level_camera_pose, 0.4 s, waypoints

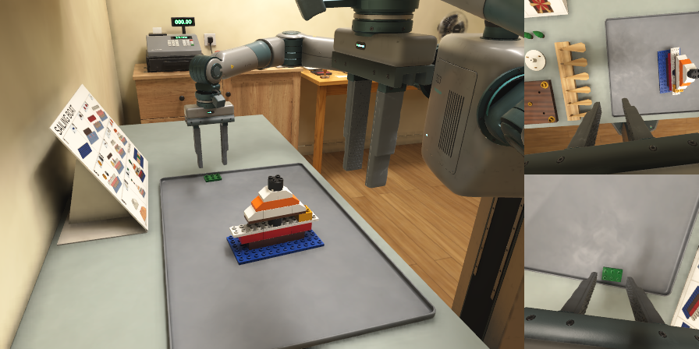R -144 433 1018, 0 100 0, -95 0 -31, 59. L 131 202 451, 0 100 0, -33 0 94, 43. Camera 1295, 0 42 91, 100 0 0
R464608504500600500405500469059 L533550363500600500467500594043

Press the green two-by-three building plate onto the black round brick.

R464609505500600500405499468059
